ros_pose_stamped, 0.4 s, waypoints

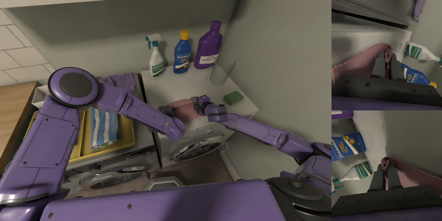R 555 -211 27, 84 20 -50, -49 -11 -86, 13. L 502 -20 27, 85 20 -50, 48 11 87, 15. Base. Head -5 55. Camera 122 -7 561, 57 -5 -82, -9 -100 0
right_pose: {position: {x: 0.5554, y: -0.2109, z: 0.0268}, orientation: {x: -0.678, y: 0.540, z: -0.308, w: 0.392}}
right_gripper: {position: 0.0126}
left_pose: {position: {x: 0.5018, y: -0.0196, z: 0.0273}, orientation: {x: 0.538, y: 0.678, z: 0.392, w: 0.313}}
left_gripper: {position: 0.0145}
base: {forward: 0.0000, left: 0.0000, turn_left: 0.000}
head: {pan: -0.090, tilt: 0.959}

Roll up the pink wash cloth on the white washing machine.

right_pose: {position: {x: 0.5535, y: -0.2140, z: 0.0330}, orientation: {x: -0.678, y: 0.540, z: -0.308, w: 0.392}}
right_gripper: {position: 0.0294}
left_pose: {position: {x: 0.4986, y: -0.0179, z: 0.0333}, orientation: {x: 0.538, y: 0.677, z: 0.393, w: 0.312}}
left_gripper: {position: 0.0245}
base: {forward: 0.0001, left: 0.0000, turn_left: 0.001}
